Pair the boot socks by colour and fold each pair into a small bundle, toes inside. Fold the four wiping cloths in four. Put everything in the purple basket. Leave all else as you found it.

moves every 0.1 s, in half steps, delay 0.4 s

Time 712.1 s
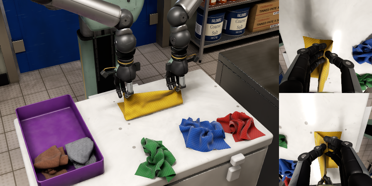C537 R486707524499600503457496590000t500494643i523504645m500511647r477503645e420600523 L536711542499600504543504410000t500507642i523494645m500490646r477494644e573604594

R489520524507500503500 L493508519507500503500
R487518523506500502500 L490510520507500503500
R488518525506500502500 L489514522
R489516524 L489516522504500501500
R491516518504500501500 L492518521504500501500
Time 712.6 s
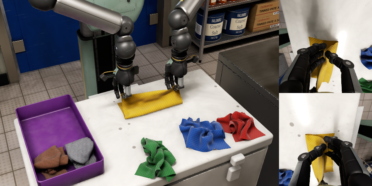C537 R483713530494599512458487590000t500494643i523504645m500512647r477503645e421605521 L535713546495599512542513410000t500507642i523494645m500490646r477494644e573605593

R494516515e509508499 L494518517
R497516507498500499500 L497518507498500499500
R500514500493500497500 L500516500493500497500
R501516498491500496500 L501514496491500496500
R501516496490500494500 L501514496491500496500
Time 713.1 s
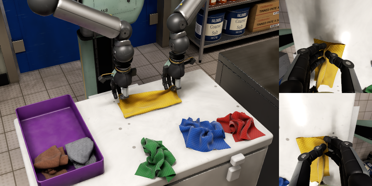C537 R480718535493598516458483589000t500494643i523504645m500512647r477503645e421608520 L533718551493599515542517411000t500507642i523494645m500490646r477494644e574607593

R501514496490500494500 L501514496489500496500
R501514496489500496500 L501514496489500496500
R501514498489500496500 L501514498487500495500
R500512500488500493500 L502512501488500493500
hold
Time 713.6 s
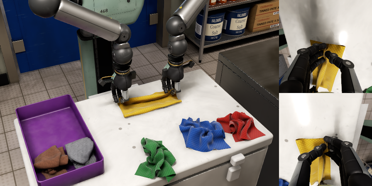C537 R481722535496600509457490590000t500494643i523504645m500512647r477503645e422609520 L533722550496600509542510410000t500507642i523494645m500490646r477494644e575610593

R499500502496500499500
R500498500
hold
hold
L499500502
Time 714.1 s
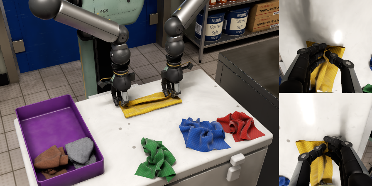C537 R481725534500600500457500590000t500494643i523504645m500512647r477503645e422610519 L533725549500600500543500410000t500507642i523494645m500490646r477494644e576611593

R499500502
L499500502
R499502502 L499500502
hold
R499502502 L499500502
L499502502
Lt500496499
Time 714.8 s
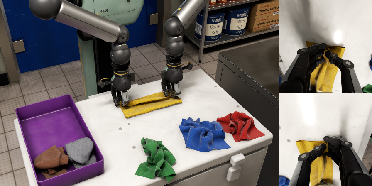C537 R481725534500600500457500590000t500494643i523504645m500511647r477503645e422611519 L533725549500600501543500410000t500507642i523494645m500490646r477494644e576611593

R499496502t500503498i500501500m500494498r500501500 Lt500498500i500499501m500503499r500499501
R499494504t500498500i500504501m500497499r500505501 L499500504t500502502i500497502m500501500r500497502
R499494504t500494502i500506502m500499500r500507502 Lt500505502i500496502m500499500r500496502
Rt500494502i500506502r500507502 Lt500506502
Rt500494502i500504501
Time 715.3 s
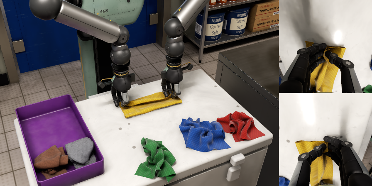C537 R481726534500600500457500590000t500494643i523504645m500512647r477503645e422611519 L533726549500600501543500410000t500507643i523494645m500490646r477494644e576612593

Rt500497500m500501499 Lt500504501i500498500m500499500r500498500
Rt500497500i500503500m500502500r500503500 L499500502i500497500m500498500r500497500
R499500504i500502500m500502500r500502500 L499500504t500502500
Rt500499500 L499500504
Rt500499500i500501500m500502500r500501500 Lt500502500i500498500m500498501r500498501
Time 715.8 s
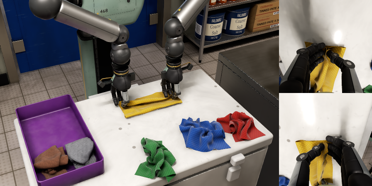C537 R481725534500600500457500590006t500487645i523511647m500511647r477511647e422611519 L533726549500600501543500410006t500513645i523490647m500489646r477490646e576612593

R497502501t500498500i500502500m500502500r500502500 Lt500504500i500497500m500496501r500497501
R497502503 L497500503t500504500m500495501
Lt500503500r500496500
R499500502i500501500m500501500r500501500 Lm500495501r500496500
R499500502t500498500i500502500m500502500r500502500 Lt500502500i500498500m500494501r500494500
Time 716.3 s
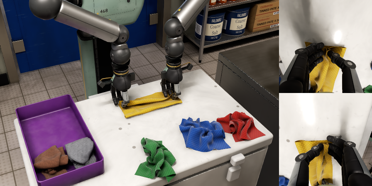C537 R481725534500600500457500590009t500485645i523513647m500513647r477513647e422611519 L533726550500600500543500410009t500514645i523487647m500488646r477488646e576612593

R499500504m500502500 L499500504
R499500504 Lm500495501r500496501
R499502502i500501500m500501500r500501500 Lt500502500i500498500m500494501r500496501
R499502502t500497500i500502500m500502500r500502500 Lt500503500i500497500m500494500r500495500
R499502504r500502500 L500500504t500502500r500496500
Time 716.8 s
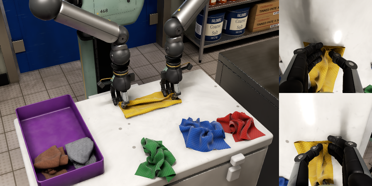C537 R481726534500600500457500590014t500483645i523515647m500515647r477515647e422611519 L533726550500600501543500410017t500518645i523484647m500483646r477483646e576612593

Rt500496500 Lm500496500
Rt500496501i500501500m500501500 Lt500503500i500498500m500495500r500496500
R499500502t500494501i500502500m500503500r500502500 Li500498500m500496501r500497501
R499500504r500502500 L499500504
Rt500494501m500502500
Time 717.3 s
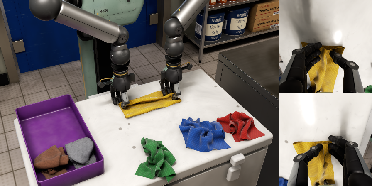C537 R481726535500600500457500590017t500482644i523517647m500517647r477517647e422611519 L533726550500600501543500410025t500520645i523481647m500478646r477478646e576612593

R499500502t500495501i500502500m500501500r500502500 Lt500503500i500497500m500497500r500497500
R499500502t500494501i500502500m500502500r500502500
Ri500502500r500502500 L497500503r500497500
Rt500494501i500503500m500503500r500503500 Lt500503500i500497500m500496501r500495500
R499500504 L499500504
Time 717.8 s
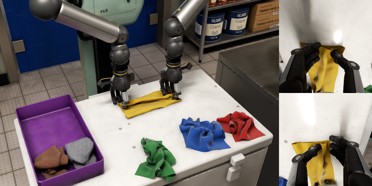C537 R481726535500600500457500590024t500478645i523519647m500520647r477519647e422611519 L533726550500600501543500410030t500523645i523479647m500475647r477476647e576612593

Rt500495500 L499500504
Rt500495500i500502500m500502500r500502500 Lt500503500i500498500m500497501r500497501
Ri500502500m500502500r500502500 Lt500503500i500497499m500496500r500497500
L499500504i500498499
Li500499500m500496500r500498500
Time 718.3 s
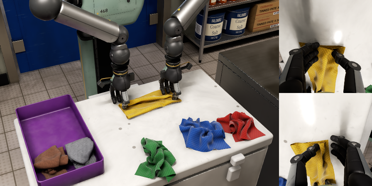C537 R480726535500600500457500590031t500473645i523523647m500523647r477523647e422611519 L533726551500600501543501410036t500526645i523475647m500473647r477472646e576612593

R497500503
Rt500500501
R499500502 Lr500500501
Rt500502500 Lm500499501
Lm500500501r500501501
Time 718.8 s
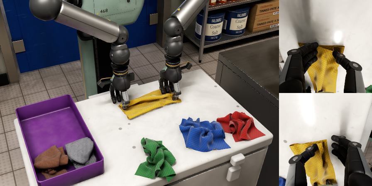C537 R481726535500600500457500590036t500470645i523524647m500525647r477525647e422611519 L532726551500600501543501410041t500529645i523472646m500470646r477470646e576612593

R499500502t500502500 L499498502
R499490502t500503500 L499488502498500499500m500501500r500501500
R499478502 L499478502
R499472502 L499472502m500502499
R497472501500502500500t500502500i500498500m500498500r500498500 L499470502t500499500i500502500m500503500r500503500
R496472499500512500500t500503499i500498499m500498499 L502470501500488500500t500495500i500505500m500505500r500506500
R494472493500522500500t500506498i500496499m500496499r500496499 L506472502500476500500m500505500
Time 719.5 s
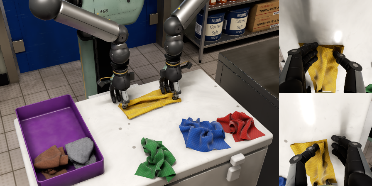C537 R480725535500600500457500590035t500472645i523525647m500525647r477525647e422611519 L532725551500600500543500410042t500529645i523472647m500470647r477471647e576611593

R488472487502530501500t500501500i500499500m500499500r500499500 L512474507500470500500t500498500i500501500m500501500r500502500
R479472481502532501500 L520474510500468500500t500495499i500503499m500503499r500503499
R472472472499534502500i500501500r500501500 L527474513500466500500t500499500i500501500m500501500r500501500
R466472466499534502500e459486506 L535474516498466499500m500502500e522488532
R460472459500534500500 L540474518498468499500e524488537
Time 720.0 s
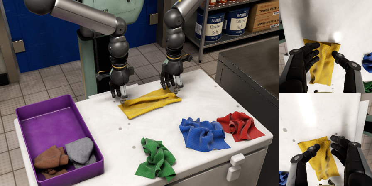C537 R480718534500600500468500595028t500476644i523522646m500522646r477522647e418607520 L534717551500600500553500415033t500526645i523476647m500475647r477476647e577607596

R456472453500534500500 L548474521500466500500e527492541
R451474449500532500500 L550476521500466500500e528496543
R452474447499530502500 L550478519500470500500e526496544
R469484469499518502500 L531486514500482500500
hold
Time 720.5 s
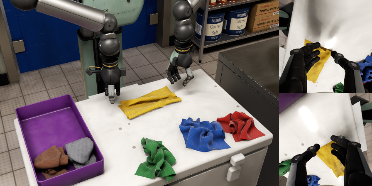C537 R470710523500600501502499600029t500475645i523523646m500523647r477523647e403604522 L544710555500600499579500438030t500524645i523477646m500477647r477477647e585604607

hold
L500498500
R504500501t500501500i500499500m500499500r500499500 L497500497500502500500t500499500i500501500m500501500r500501499
R530504499504488500500 L485504483503512503500
R557510496508476501500 L474508467507524505500r500501500
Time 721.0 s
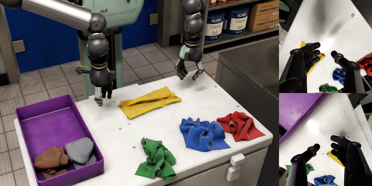C537 R463706516500600501517499599029t500475645i523523646m500523647r477523647e396603523 L551707558500600499587500450030t500524645i523477646m500477647r477477647e589604614

R567514494510470502500 L471512459508530507500
R569516494511468500500 L471514459508532507500
R561514498511468500500 L472514466508532507500
R554514499509470499500 L474512468508532507500
R545514500508470501500 L476514474508530507500
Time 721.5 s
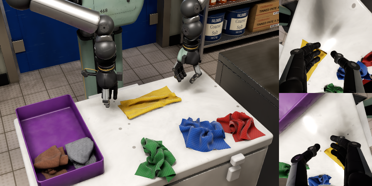C537 R471708515499600505505495600028t500476645i523522646m500522647r477522646e403604522 L548708553498600503580504441028t500524645i523478646m500478647r477478646e586604609

R539516500508470501500e566508506 L481514478508530507500
R532518500511468500500 L485516483508530507500
R523518500511472500500 L487516489506528507500
R512516502506480500500 L490516492505520504500
R505516504502488501500 L493516497504512501500
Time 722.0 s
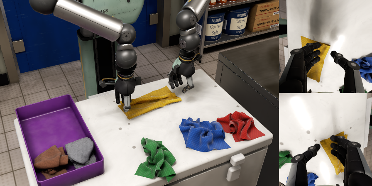C537 R486712514495599513476486596028t500476645i523522646m500522647r477522646e422607521 L541713544493599512559514420028t500524645i523478646m500478646r477478647e577607596

R502518505 L495518502
R502520505 L495518502e493508491
R502520505 L497520501
R500520504 L496520500
R499522504 L497522503
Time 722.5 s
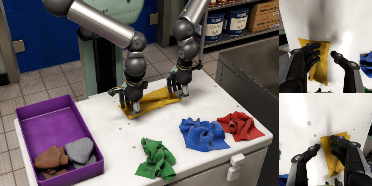C537 R491717514491598518458479589028t500476645i523522646m500522647r477522646e433609522 L538717541492598519542521412028t500524645i523478646m500478646r477478647e570610589

R499520504 L496520505
R499510504 L498512506
R499502504
hold
hold
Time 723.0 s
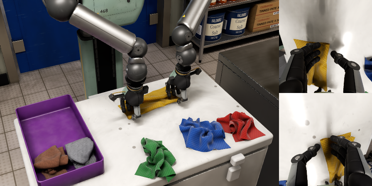C537 R491724515491598518459480589028t500476645i523522646m500522647r477522646e435614521 L537724541492598519542521412028t500524645i523478646m500478646r477478647e569613587

hold
R497500501 L499500502
R497502503 L499502502
R499504504
L499502504
R499502502 L499502504
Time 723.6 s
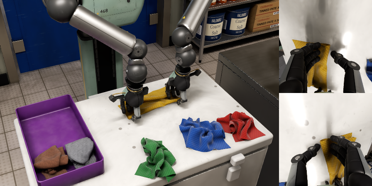C537 R491725515491598518459480589028t500476645i523522646m500522647r477522646e435614521 L537725542492598519542521412028t500524645i523478646m500478646r477478647e569614587

R499504504 L499502504
L499502502
Rt500501500i500499500m500498500r500499500 L497504503t500499500i500501500m500502500r500502500
R498504506t500502500m500499500 Lt500499500m500501500
Rt500505498i500498499m500497499r500498499 L497502507t500496499i500503499m500502499r500503499
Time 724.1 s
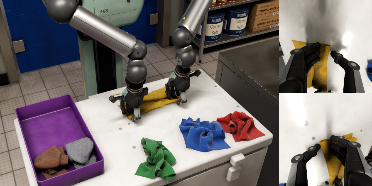C537 R491725516491598518459480589027t500477645i523522646m500522647r477522646e435615521 L537725542492598519542521412028t500523645i523478646m500478646r477478647e570614587

R495502507t500508498i500496499m500496499r500496499 L497500507t500492498i500504499m500504499r500504499
R495500509t500506498i500497499m500497499r500497499 L497500507t500494499i500503499m500503499r500503499
Rt500506498i500497499m500497499r500496499 Lt500493498i500503499m500504499r500504499
R498498506t500503500i500498500m500498500r500498500 L498498506t500495498i500504499m500504499r500504499
R497498507t500503500i500498500m500497500r500498500 L497500507t500495499
Rt500497502i500501501m500500501r500500501 L495502507i500503500r500503500
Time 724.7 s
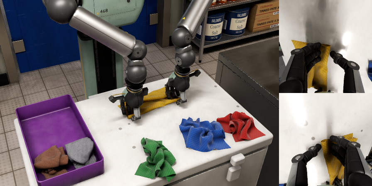C537 R491726516491598518459480589019t500482643i523519646m500518646r477519646e435615521 L537726542492598519542520412020t500519643i523481646m500481646r477482646e570614587

R498500506t500500502i500498501m500497501r500498501 L495502507i500502500m500502500
R496502505m500497501r500497501 L498502506500502500500t500498500i500502500m500502500r500502500
R495502507i500497501m500496501 L498502506t500498500i500502500m500503500r500502500
R495504507t500503501i500496500m500495500r500496500 L497502507t500498500i500502500r500502500
R497502507t500503501i500496500m500494500r500495500 L497502507t500498500i500502500m500502500r500502500
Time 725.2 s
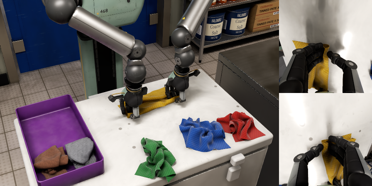C537 R490726517491598518459480589013t500485643i523517645m500516646r477517646e434615521 L536726543492598519542521412010t500513642i523485645m500485645r477486645e570615587

Rt500503501i500495500m500493499r500495500 L498502506t500498500i500502500m500502500r500502500
Rt500504500i500496500m500492499r500495500 Lt500498500i500502500r500502500
R496504505t500501500i500495500m500496499r500495500 Li500502500m500502500r500502500
Rt500499500i500495500m500500499r500495500 Lt500498500i500502500m500502500r500502500
Ri500495500r500495500 L499502504
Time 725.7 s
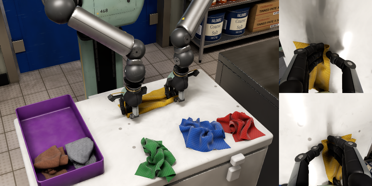C537 R490726518491598518459480589010t500486645i523513646m500513648r477512646e434615520 L536727545492598519541521411004t500510642i523488645m500488645r477489645e571615587

Ri500495500r500495500 Lt500498500i500502500m500503500r500502500
Ri500495500r500495500
Ri500495500r500496500 Lt500498500r500502499
Rt500502500i500499500m500499500r500498499 Li500502500m500504499r500502499
Rt500506498i500498499m500496499r500497498 Lt500497499
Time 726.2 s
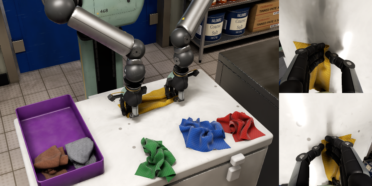C537 R490726518491598518459480589003t500488645i523507647m500509647r477506647e433615520 L536727545492598519541521411001t500508641i523490645m500489645r477491645e571615587

Rt500510496i500497497m500494498r500495497 Lr500502500
Ri500497498
R499500502
R499498502 Li500501500
Lt500497499
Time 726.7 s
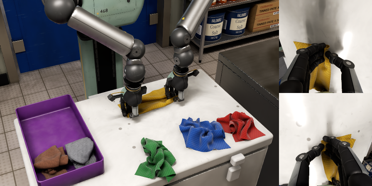C537 R490726518491598518459480589001t500489644i523502646m500508646r477502646e433615520 L536727545492598519541521411001t500508642i523492645m500489646r477492645e571615587

R499494502 L499498502
R499490502 L499492502
R499484502 L499486502
R499480502 L499482504i500501500m500504499r500501500
R497476501 L499478502498500499500t500497499
R497474501497500497500 L500474500496500499500
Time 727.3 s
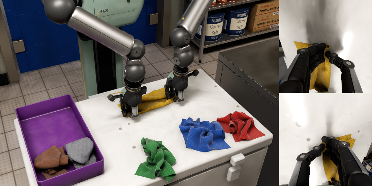C537 R490726519491598518459480589000t500491644i523499644m500508646r477498645e434615520 L536727545492598519541521411001t500508642i523493645m500489646r477493645e571615587

R501470498495500496500 L501468496494498498500t500496499m500505499
R501468498494498498500 L502464494493498497500r500501500
R500464494493498497500 L504462491493500497500i500501500
R501460492493500497500 L505458487493500497500t500495498
R501460492493500495500 L506458485493500497500m500506498r500501499
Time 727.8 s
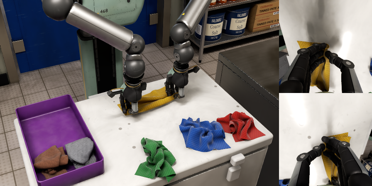C537 R490721518492598517459481589000t500491644i523499644m500508646r477498645e431612521 L536722545492598518542519411000t500507642i523493645m500490646r477494645e571612589

R502460490493500495500 L506458483491500496500i500501499
R502466490493500497500 L508462484493500497500r500501500
R504468489493500497500 L508466484493500495500i500501500
R505470487494500498500 L508470484495500496500
R505472487494500498500 L508472484494500498500
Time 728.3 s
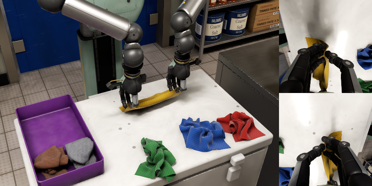C537 R490710516496599511457489590000t500491644i523499644m500508646r477498645e427604522 L538711541495599510543511410000t500507643i523494645m500490647r477495645e572604593

R506474485494500498500 L509474482494500498500e491484501
R506474483494500498500 L510474480494500498500
R506476483494500498500 L508476479494500498500
R509480482495500496500 L510478480494500498500
R508484486e508490507 L508484486
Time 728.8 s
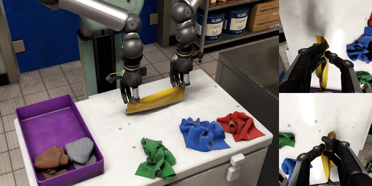C537 R492702512498600505457495590000t500491644i523499644m500508646r477498645e426600524 L540703536498600504543505410000t500507643i523495645m500490647r477496645e571599595

R502492494498500499500e509494505 L502492494
hold
hold
hold
hold
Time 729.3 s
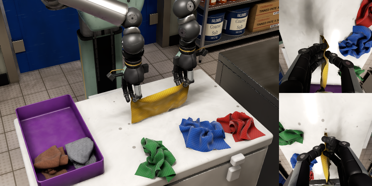C537 R494697507500600501457499590000t500491644i523499644m500508646r477498645e426597526 L543698530499600500543501410000t500507643i523495645m500490647r477496645e570597595

hold
R497500503
hold
R499498504
hold
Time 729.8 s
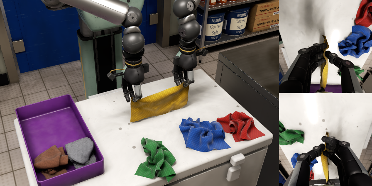C537 R494697507500600501457499590000t500491644i523499644m500508646r477498645e426597526 L543697530499600500543501410000t500507643i523495645m500490647r477496645e570597595

hold
hold
hold
hold
hold
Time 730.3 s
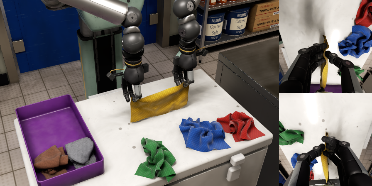C537 R494697507500600501457499590000t500491644i523499644m500508646r477498645e426597526 L543697530499600500543501410000t500507643i523495645m500490647r477496645e570597595

hold
R494512510493500497500 L496512511493500495500
R491524518487500495500 L492524521486500492500
R489526524488500493500 L488528525486500492500
R488524525488500493500 L488524525488500493500
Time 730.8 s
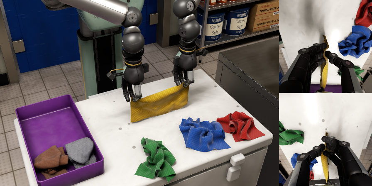C537 R494697507500600501457499590000t500491644i523499644m500508646r477498645e426597526 L543697530499600500543501410000t500507643i523495645m500490647r477496645e570597595

R487524527489500496500 L488524525489500496500
R487524527489500496500 L488524525489500496500
R487522527491500495500 L487524527491500496500
R487522529491500495500 L487522529491500495500
R485522528491500496500 L487522529491500495500
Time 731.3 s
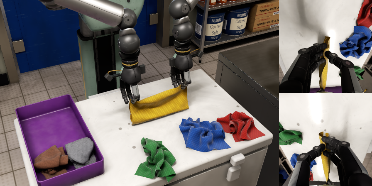C537 R492703511504600491457510590000t500491644i523499644m500508646r477498644e422598524 L541703535505599491543490410000t500507643i523495645m500490647r477496645e573599597

R485522527489500496500 L487520527489500496500e501504498
R487522527490500494500 L487522527489500496500
R487522529491500495500 L487522529491500496500
R485522528491500496500e513506499 L487522529491500495500
R487522529491500496500 L487522527491500495500
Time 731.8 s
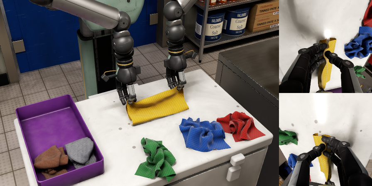C537 R488710519509598481458521588000t500491644i523499644m500508646r477498644e420601523 L537710542510598481542479412000t500507643i523495645m500490647r477496645e576601599

R487522529489500496500 L487522529489502496500
R487520529489500496500 L487522529489502496500
R485518528491500495500 L485520528491500495500
R484520530493500495500 L484518530493500495500
R484518530493500497500 L484516530493500497500
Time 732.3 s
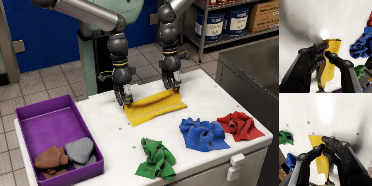C537 R485716525513596473459529586000t500491644i523499644m500508646r477498644e422603522 L534716548513595473541470414000t500507643i523495645m500490647r477496645e575603597

R487514529493500497500 L487516529493500497500
R493508519494500498500 L493510519494500498500
hold
hold
hold
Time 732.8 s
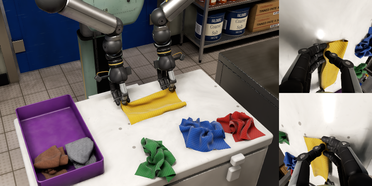C537 R482722533517592466460538583000t500491644i523499644m500508646r477498644e428606522 L531722556517592465539461417000t500507643i523495645m500490647r477496645e573607592

hold
L499498504
R499500504t500501499i500506501m500499499r500506501 Lt500501500i500496501m500502499r500496501
R499500504500502500500t500492501i500516502m500508500r500517502 L497498503t500510502i500488502m500494500r500488502
R496500505t500485501i500521502m500514500r500519502 L497498503t500517502i500483501m500488500r500482501
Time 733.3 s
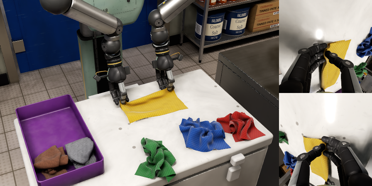C537 R481723535518591464461540582000t500491644i523499644m500508646r477498644e431607522 L530723558518591463539459418000t500507643i523495645m500490647r477496645e571608590

Rt500485501i500519501m500514500r500518501 L496498505t500516502i500485501m500488500r500485501
R498498506r500513501 L495498507i500491500
R497498507m500504500 L497498507502500501500
R496498509 L496498509
R496498511502500501500r500502500 L496498511502500501500
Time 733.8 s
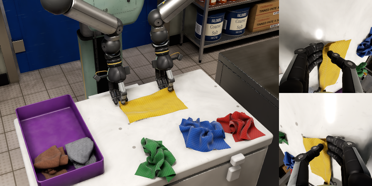C537 R480723535517591463461540583021t500481645i523517646m500519646r477515646e431607522 L529723558518591463539459418021t500519645i523481646m500481647r477481646e571608590

R493496512t500498500i500502500m500502500r500503499 L493496512502500501500t500501500i500499500m500499500r500498500
R493496512502500501500t500498500i500503500r500503499 L493496512502500501500t500503500i500497500m500497500r500497500e496492500
R492496514504500501500r500503500 L492496514504500501500
R491494518506500502500e499492504 L491494518506500502500
R492490521506500502500t500498500i500502500m500502500r500502500 L490490520506500502500r500499500
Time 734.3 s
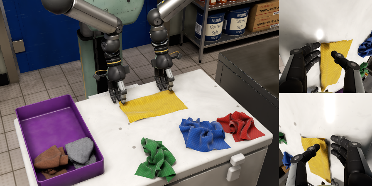C537 R480723537517592464461540583030t500475645i523523646m500523646r477523647e432607522 L529723560517592464539460417030t500525645i523477646m500477647r477478647e571608590

R493486519505500504500t500494500i500505500m500506500r500505500 L493486519506500502500t500504500i500496500m500496500r500496500
R495482513507500505500 L493482512507500503500t500505500i500495500m500495500r500495500
R495470509509500504500 L495470509509500505500
R495460507509502504500t500498500i500501500m500501500 L497460507509498505500t500497500i500502500m500503500r500503500
R499458504509508504500t500497500i500503500m500503500r500503500 L500458504509498504500t500494500i500505500m500505500r500505500
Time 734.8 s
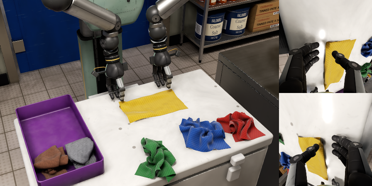C537 R478721541515593468460536585035t500473645i523526646m500526646r477526646e431605523 L526721564516593468540464415035t500527645i523474647m500474647r477475647e570605590

R501462498510514502500r500503500 L507460503509498504500
R502468488511522500500 L524462499509496505500t500499500i500501500m500501500r500501500
R505472481511526498500 L539466498509494505500t500496499i500502500m500502500r500503500
R507472475511528498500 L552468499509494505500t500499500r500502500
R509474471511530500500 L563468498507494505500t500497500i500501500m500501500e541490567
